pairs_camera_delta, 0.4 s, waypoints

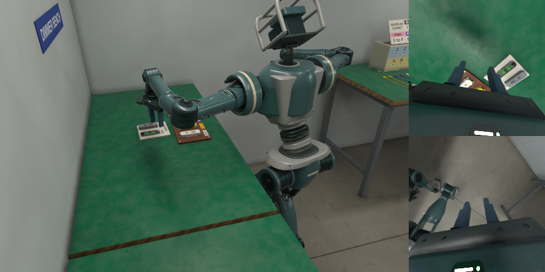R 457 -278 1818, 3 86 50, 38 -48 79, 30. L -208 -62 1350, 2 86 50, -70 -34 62, 50. Base. Camera 1560, -2 -86 -50

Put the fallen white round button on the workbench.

R: position x=-110 y=+30 z=+7 rotation rx=-1.6 ry=-44.6 rz=-15.8 | L: position x=-1 y=+0 z=+0 rotation rx=+0.3 ry=-0.2 rz=-0.1 | base forward=+0 left=+0 turn_left=+0.0
